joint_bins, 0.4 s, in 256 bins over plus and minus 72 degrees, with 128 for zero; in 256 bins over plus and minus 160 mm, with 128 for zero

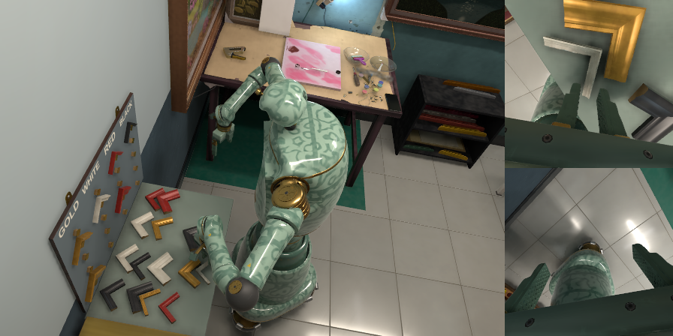R joints 29 83 -59 126 79 -74 103, 300 -377 -8, 0 1 -100, -56 -83 0, 110. L joints 74 66 -96 135 89 -92 -36, 322 253 43, -1 -1 -100, 69 -73 0, 23. Torso joints 280. Base. Camera 322 1000 1389, -9 -67 -74, -99 0 12

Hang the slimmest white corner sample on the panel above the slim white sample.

128 128 128 128 128 128 128 255 122 125 126 123 119 133 126 54 128 128 128 128
